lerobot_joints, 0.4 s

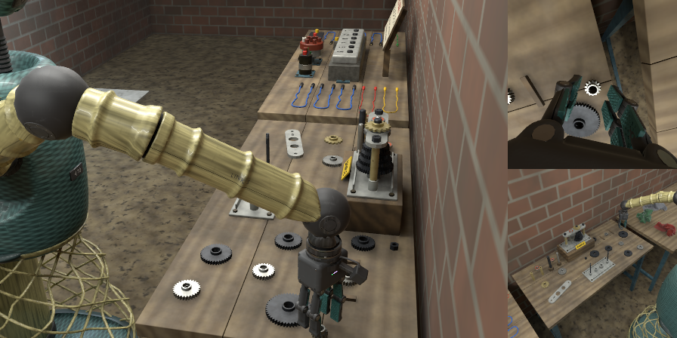R joints 126 27 24 77 -41 -61 -128, 886 -335 49, -2 1 -100, -58 -82 0, 47. Torso joints 499. Base. Camera 971 -1181 784, -21 87 -44, 97 23 -3
{"j1.pos": 125.7, "j2.pos": 26.7, "j3.pos": 24.4, "j4.pos": 77.1, "j5.pos": -40.8, "j6.pos": -60.9, "j7.pos": -127.8, "grip.pos": 42, "t1.pos": 499.2, "forward.pos": 0.0, "left.pos": 0.0, "turn_left.pos": 0.0}

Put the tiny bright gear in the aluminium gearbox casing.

{"j1.pos": 123.9, "j2.pos": 27.1, "j3.pos": 24.9, "j4.pos": 77.2, "j5.pos": -42.1, "j6.pos": -59.5, "j7.pos": -127.1, "grip.pos": 42, "t1.pos": 499.9, "forward.pos": 0.0, "left.pos": 0.0, "turn_left.pos": 0.0}
